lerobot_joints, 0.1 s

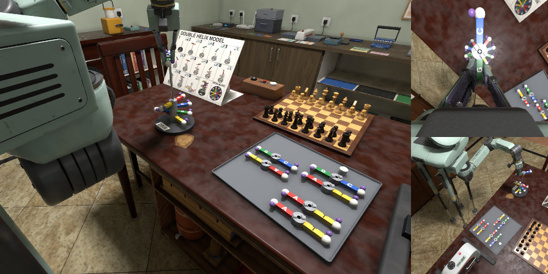R joints -76 107 64 106 79 104 111, 673 180 275, 20 15 -97, 58 -81 0, 13. Torso joints 605. Base. Camera 107 -290 461, 72 42 -56, 51 -86 1
{"j1.pos": -76.5, "j2.pos": 107.4, "j3.pos": 64.5, "j4.pos": 105.8, "j5.pos": 79.5, "j6.pos": 103.6, "j7.pos": 111.0, "grip.pos": 11, "t1.pos": 605.5, "forward.pos": 0.0, "left.pos": 0.0, "turn_left.pos": 0.0}

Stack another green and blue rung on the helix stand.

{"j1.pos": -77.3, "j2.pos": 104.9, "j3.pos": 67.0, "j4.pos": 109.1, "j5.pos": 81.8, "j6.pos": 101.4, "j7.pos": 109.7, "grip.pos": 0, "t1.pos": 605.4, "forward.pos": -0.2, "left.pos": 0.1, "turn_left.pos": 0.0}
